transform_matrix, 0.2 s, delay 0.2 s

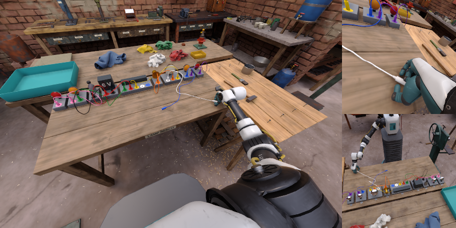R 520 -584 796, 15 21 -97, 80 -60 0, 15, tips 17 26 107, 17 68 108, 6 43 74, -10 40 66, -22 39 59. Base. Camera 99 -36 1390, 57 -27 -78, -39 -92 3
matrix: 0.582 0.799 0.154 0.520 0.772 -0.602 0.206 -0.584 0.257 -0.001 -0.966 0.796; gripper: 0.015; thumb: 0.017 0.026 0.107; index: 0.017 0.068 0.108; middle: 0.006 0.043 0.074; ring: -0.010 0.040 0.066; little: -0.022 0.039 0.059
base: 0.000 0.000 0.000

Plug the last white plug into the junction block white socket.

matrix: 0.582 0.799 0.153 0.520 0.771 -0.602 0.208 -0.584 0.258 -0.003 -0.966 0.795; gripper: 0.002; thumb: 0.017 0.034 0.104; index: 0.018 0.061 0.105; middle: 0.006 0.043 0.072; ring: -0.010 0.040 0.063; little: -0.021 0.039 0.057
